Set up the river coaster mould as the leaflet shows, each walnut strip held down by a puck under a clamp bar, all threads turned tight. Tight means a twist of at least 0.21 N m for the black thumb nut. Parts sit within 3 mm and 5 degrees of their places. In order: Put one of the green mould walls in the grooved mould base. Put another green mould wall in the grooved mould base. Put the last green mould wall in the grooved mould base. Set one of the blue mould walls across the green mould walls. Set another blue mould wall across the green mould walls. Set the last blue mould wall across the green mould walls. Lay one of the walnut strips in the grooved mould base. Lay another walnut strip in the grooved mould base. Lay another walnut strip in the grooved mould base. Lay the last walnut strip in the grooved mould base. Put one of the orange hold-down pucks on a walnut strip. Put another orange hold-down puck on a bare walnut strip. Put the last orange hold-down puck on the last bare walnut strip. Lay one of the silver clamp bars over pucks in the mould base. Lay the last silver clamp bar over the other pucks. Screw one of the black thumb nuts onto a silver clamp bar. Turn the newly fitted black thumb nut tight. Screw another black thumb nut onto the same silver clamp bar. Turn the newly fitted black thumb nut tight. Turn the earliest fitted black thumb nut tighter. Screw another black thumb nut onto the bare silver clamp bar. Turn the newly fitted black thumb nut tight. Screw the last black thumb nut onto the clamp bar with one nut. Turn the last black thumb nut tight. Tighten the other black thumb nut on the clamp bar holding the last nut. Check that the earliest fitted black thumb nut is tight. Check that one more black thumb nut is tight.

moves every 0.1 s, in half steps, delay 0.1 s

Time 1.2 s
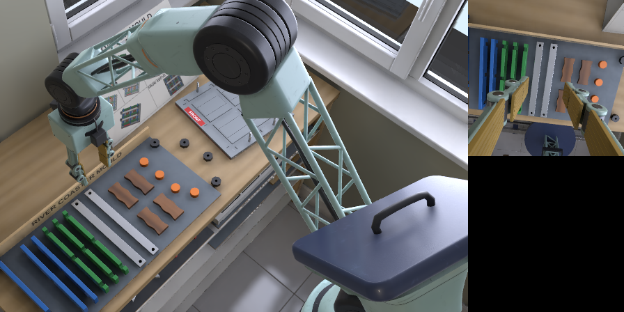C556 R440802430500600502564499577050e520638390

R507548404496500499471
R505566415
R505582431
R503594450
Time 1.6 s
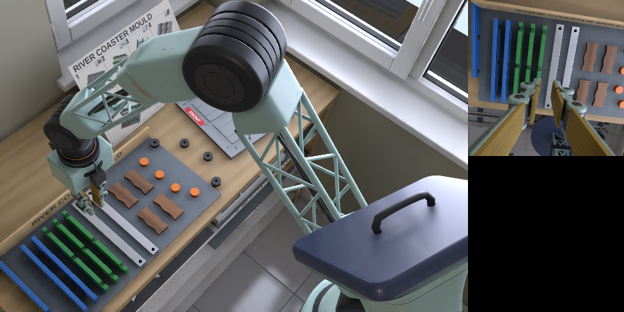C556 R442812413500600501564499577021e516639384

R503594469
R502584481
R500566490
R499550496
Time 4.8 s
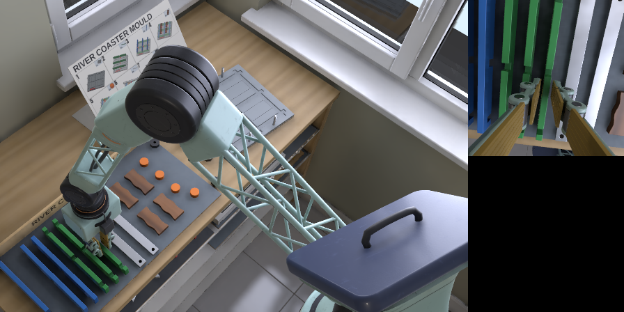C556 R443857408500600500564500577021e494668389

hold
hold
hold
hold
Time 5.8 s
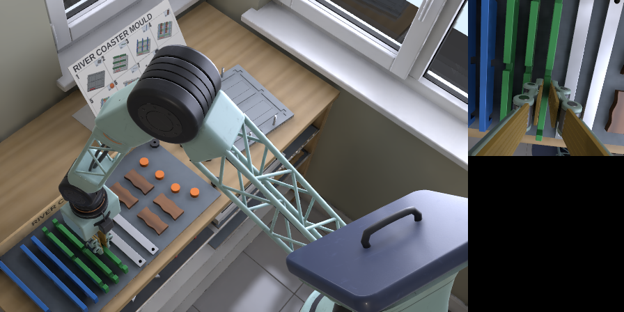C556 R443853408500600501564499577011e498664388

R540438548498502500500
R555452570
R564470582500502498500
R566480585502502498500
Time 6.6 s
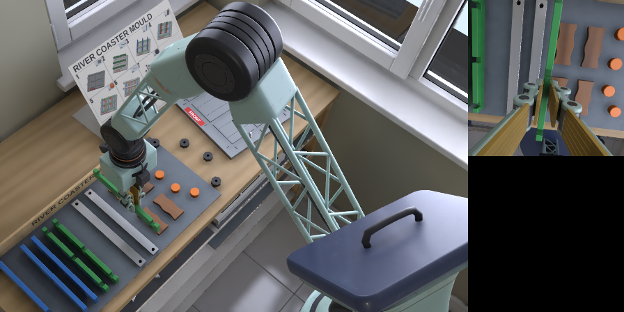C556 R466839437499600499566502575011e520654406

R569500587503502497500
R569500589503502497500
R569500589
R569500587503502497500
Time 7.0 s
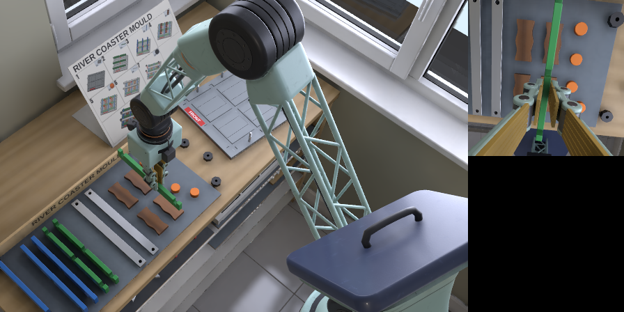C556 R481839456499600499567502574011e529654417

R569500587503504497500
R569500587
R569500587503502497500
R569500587503502497500
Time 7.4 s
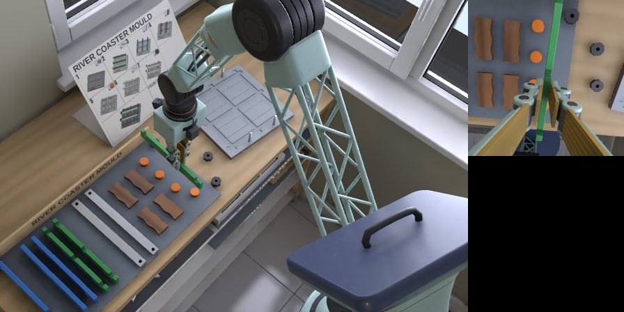C556 R493839472499600499568502573011e536655425

R569500589
R571502588503502497500
R569502589
R569502587503504497500
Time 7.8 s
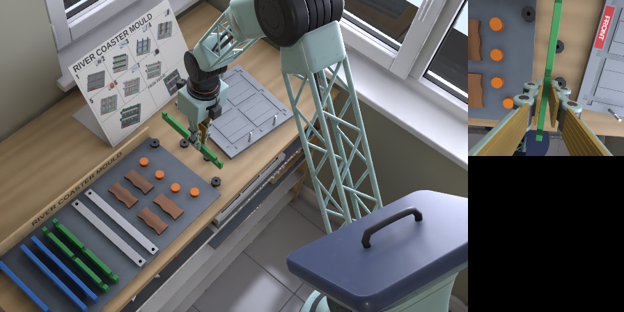C556 R510839493499600499569502572011e548657438

R569500587
R569500587
R569500589503502497500
R569502589
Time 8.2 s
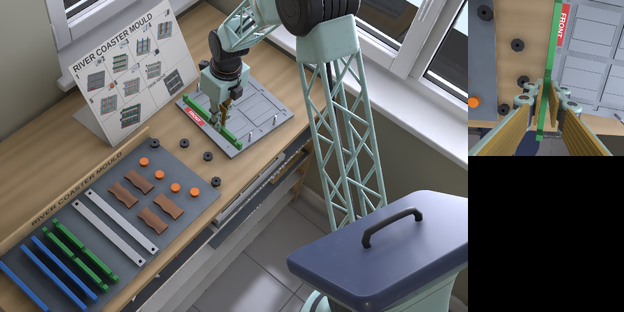C556 R524838511499600499570501571011e557661448

R569502589504502499500
R569502587504502499500
R569502587503504497500
R569500589
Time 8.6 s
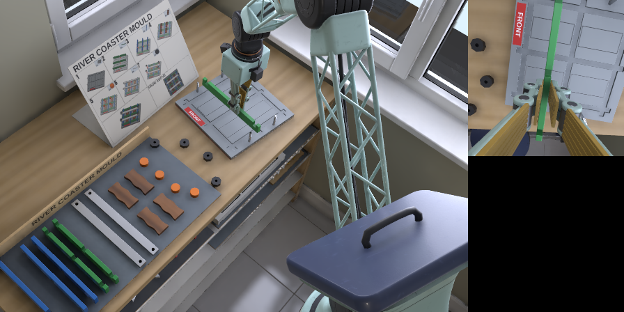C556 R539838529499600499572502570011e567666458

R569506589503502497500
R567512587504502499500
R563524580
R555534572
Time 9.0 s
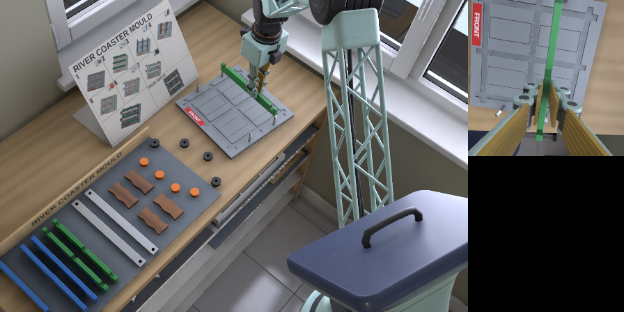C556 R553840548499600499573502568011e575674468

R538548551
R521552528505502497500
R507546511
R500532502
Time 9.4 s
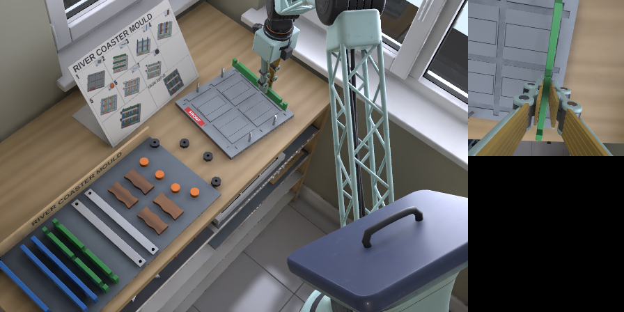C556 R560849557500600499574501568011e577682475

R498516500502500500500
hold
hold
R500500500
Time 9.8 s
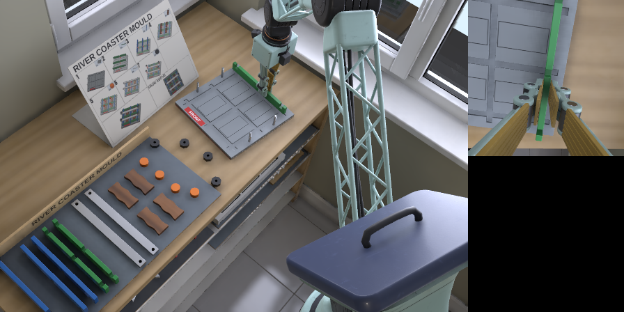C556 R560852557500600500574500568011e577683476

hold
R502502498
R503506497498502502500
R505508497
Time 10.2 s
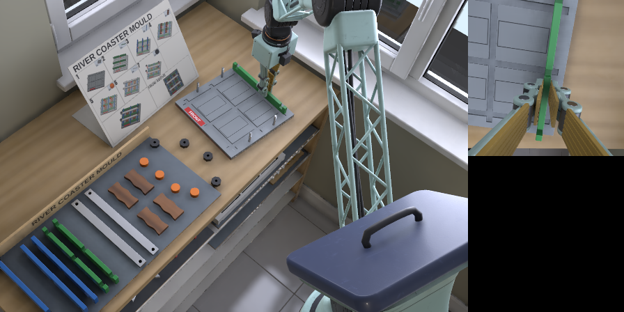C556 R560853556500600500574500567011e577684476

R504510499
R502508500
R500510500
R500510500
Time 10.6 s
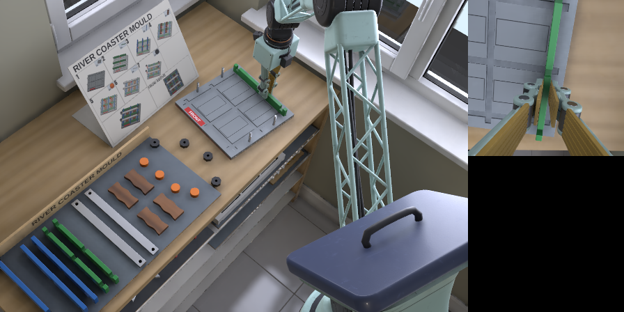C556 R561855556499600499574501567011e577685477

R500510500
hold
hold
hold
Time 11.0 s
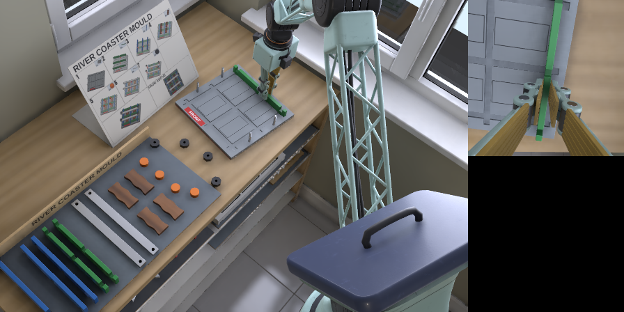C556 R561856556499600500574501567011e577685477

hold
R500506500
hold
hold
R500506500500500500510
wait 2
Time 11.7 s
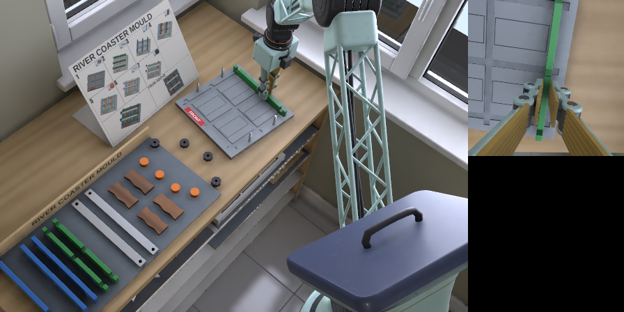C556 R561856556499600500574501567013e577685478

hold
hold
hold
hold
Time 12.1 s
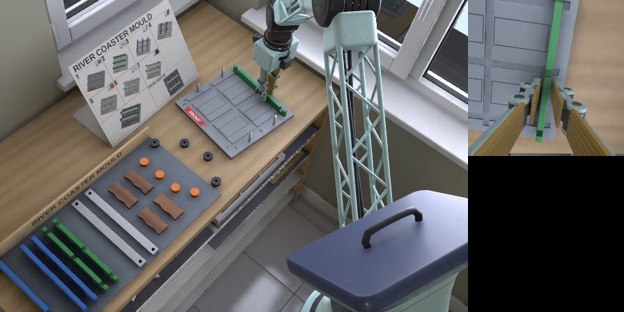C556 R561857556499600500574501567021e577686478

hold
hold
R500498500
hold
R500498500
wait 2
R500484500
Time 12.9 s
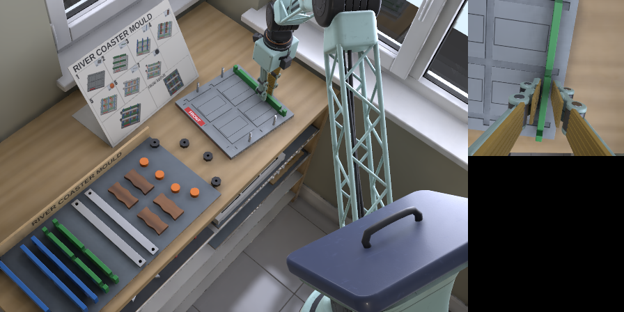C556 R561856556499600500574501567021e577685477

R497468497
R488454484
R472454467
R452466443500498498500
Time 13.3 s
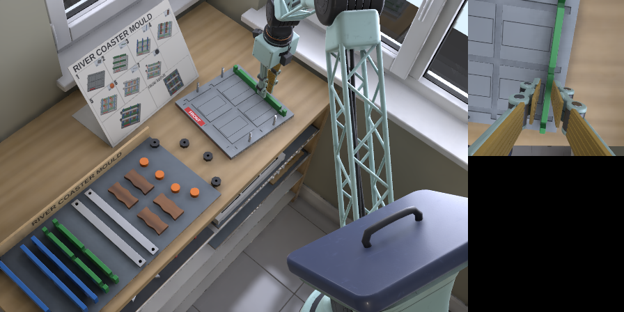C556 R558848553499600500574501567021e576679472

R438482424
R431496413498498498500
R431498413498498500500
R429500413
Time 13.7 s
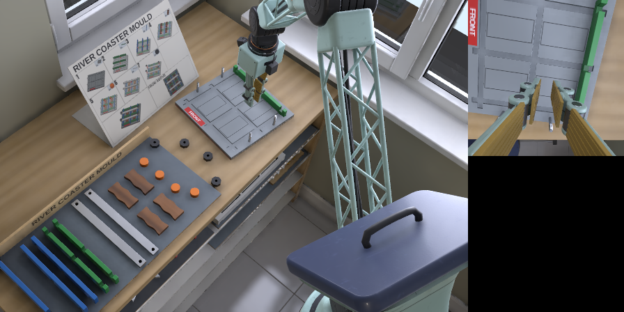C556 R545846536500600501573499568021e567671462

R429500413496498501500
R431498413496496501500
R432500415
R430500415
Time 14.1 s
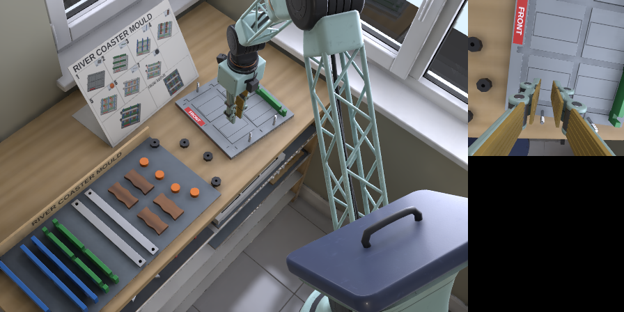C556 R530846517500600501572499570021e558665453

R430502415497498503500
R429500413
R431498413496498501500
R429500413496496501500
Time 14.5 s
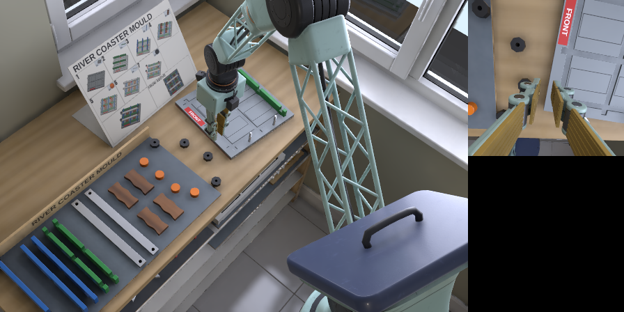C556 R515846499500600501571499570021e547662443

R429500413
R429500413
R430500415497498503500
R431500413
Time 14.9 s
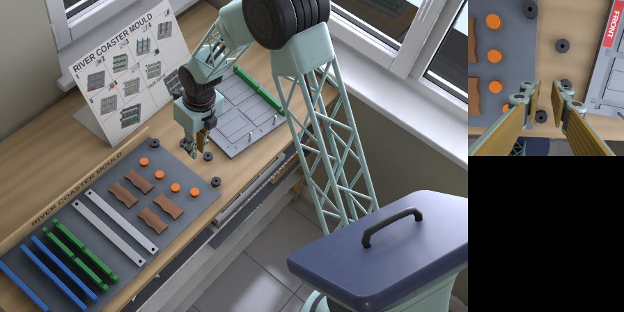C556 R501846481500600501570499572021e537659433

R429500413497498503500
R429502413496498501500
R429502413496498501500
R429500413497498503500
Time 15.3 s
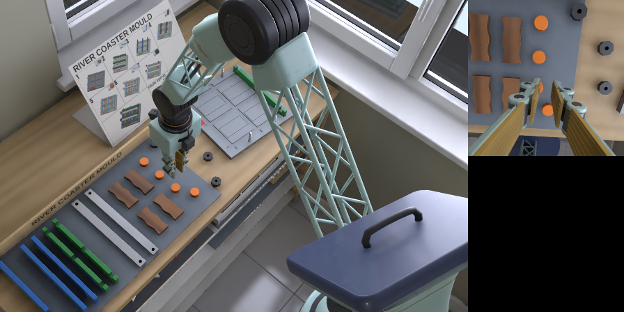C556 R486846462501600501569498573021e527658422

R429500413497496503500
R430500415
R429500413
R429500413497498503500
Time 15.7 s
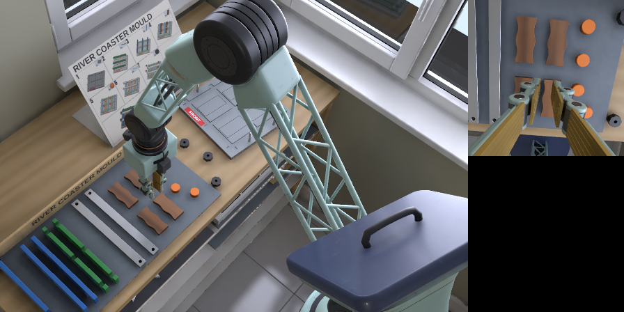C556 R473846447501600502567498574021e520658413

R429500413
R429500413496498501500
R429500413496498501500
R427502414497496503500
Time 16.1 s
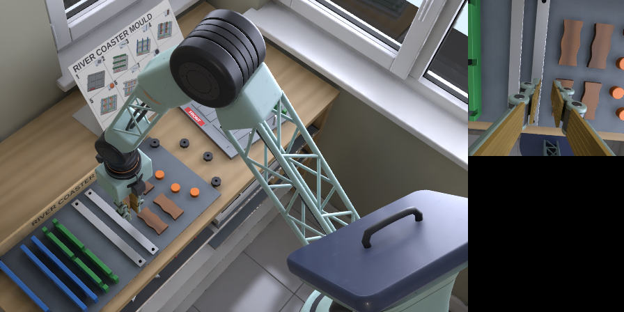C556 R457846426501600502566498575021e509659398

R430502415
R432500419497498503500
R438500424
R447504436497498503500
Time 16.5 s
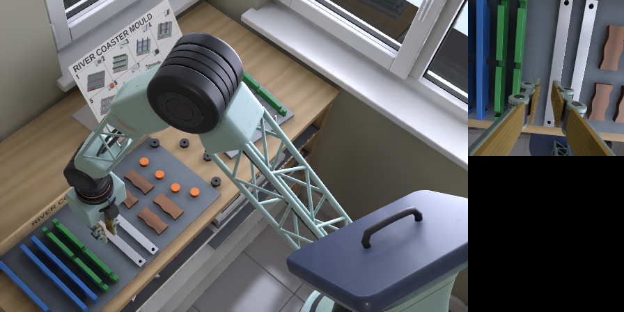C556 R443846409501600502565498576021e501661386

R456508450
R472512467
R483514481
R492510494
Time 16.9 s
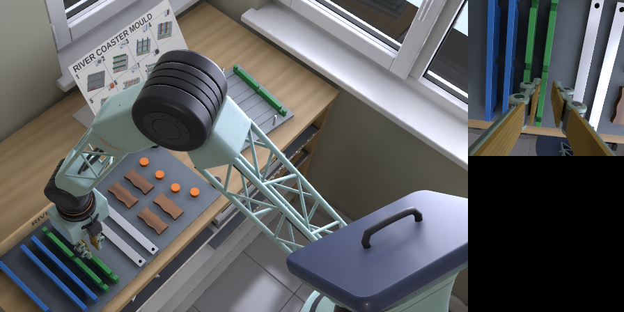C556 R437848401500600501565499576021e497663382

hold
hold
hold
R500510500
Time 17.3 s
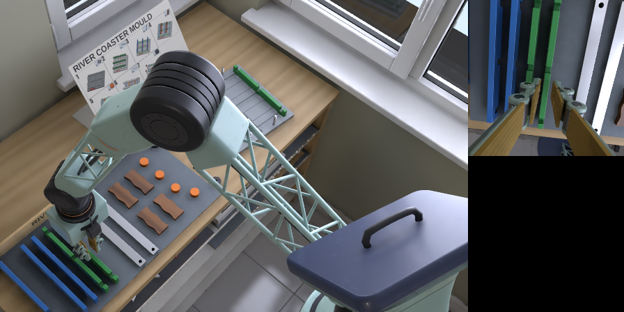C556 R437848401500600500565500576021e496664382

R502522502
R500534502
R500536500
R500532500
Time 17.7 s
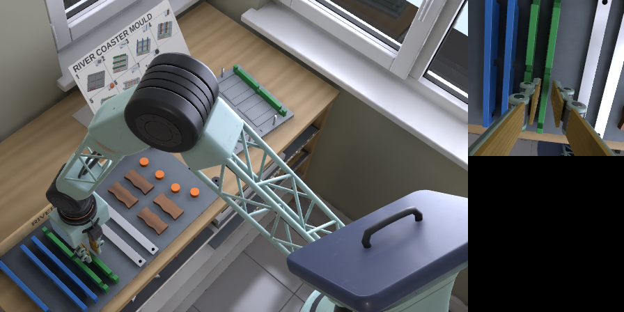C556 R437853401500600500565500576021e494666383

R500522500
R500508500
hold
R500500500
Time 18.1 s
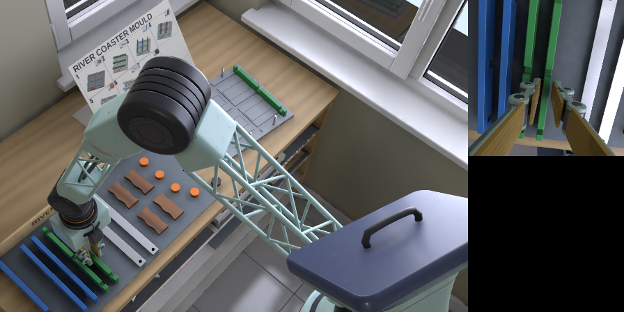C556 R437857401500600500565500576021e491669384

hold
R500500500500500500479
hold
hold
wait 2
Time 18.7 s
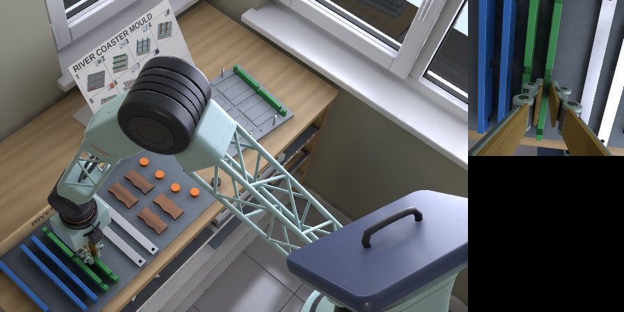C556 R437857401500600500565500576012e491669384

hold
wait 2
R500486500
R500466502
R508440510
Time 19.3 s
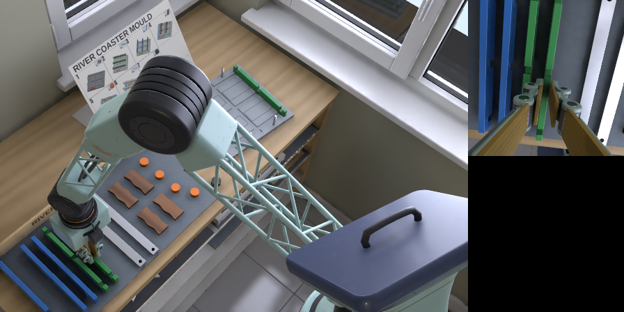C556 R437854401500600500565500576011e493667383

R517426523
R537430545500502498500
R552442566
R562460582500502498500
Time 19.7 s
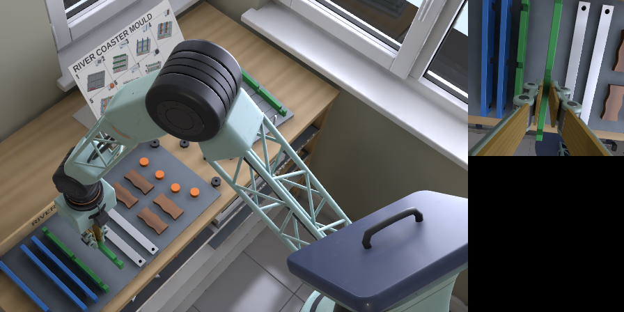C556 R442841407499600500565500576011e502659384

R565470588
R567482589502504498500
R569490589
R570496591
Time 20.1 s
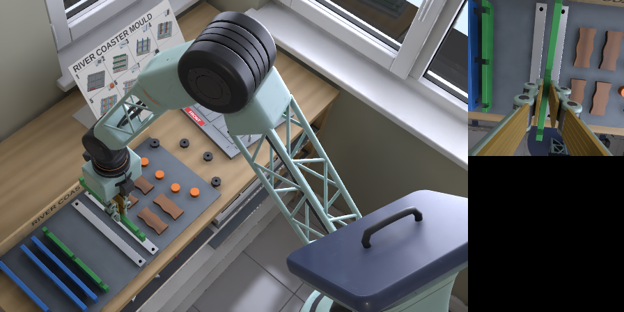C556 R458835428498600499567502575011e517653397

R570500591503502497500
R570500591
R570500591503502497500
R570502591503504497500
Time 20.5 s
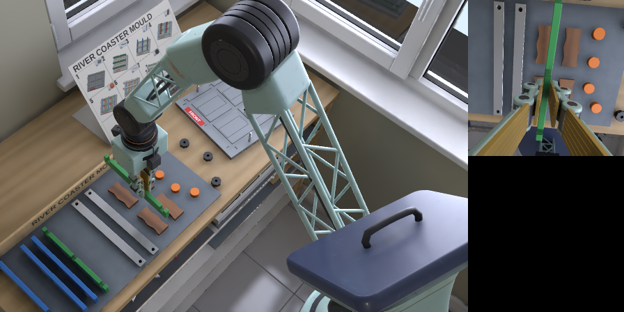C556 R472835447498600499567502574011e525652409

R568502591
R568502591503502497500
R570500591503502497500
R570502591
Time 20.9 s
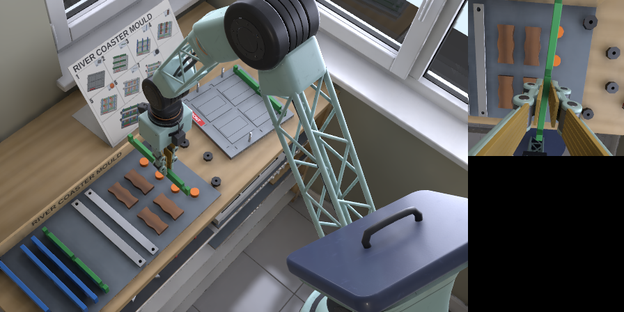C556 R485835464498600499569502572011e532653417

R570502591503502497500
R570502591
R570500591503504497500
R570500591
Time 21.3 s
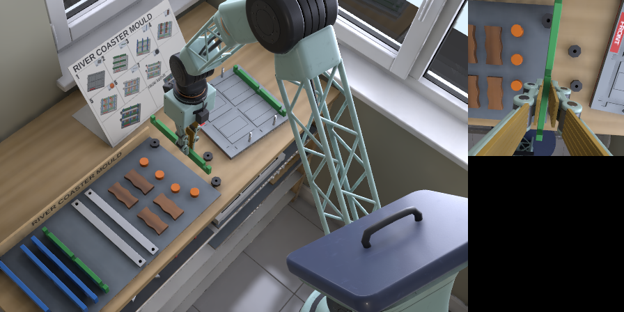C556 R499835483499600499570502572011e541654428

R570502591
R568502591503502497500
R568502591
R570504591503504497500
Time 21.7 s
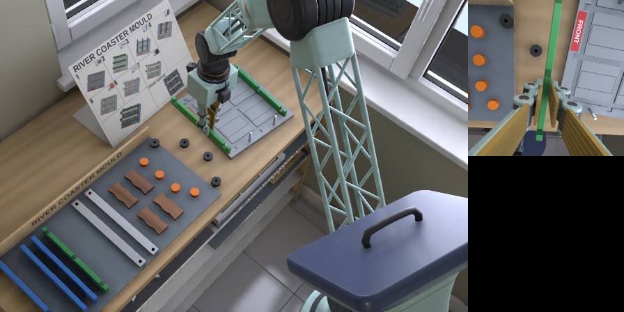C556 R515835504499600498571502570011e552658441

R570508593
R568516591
R567522589503502497500
R564532584
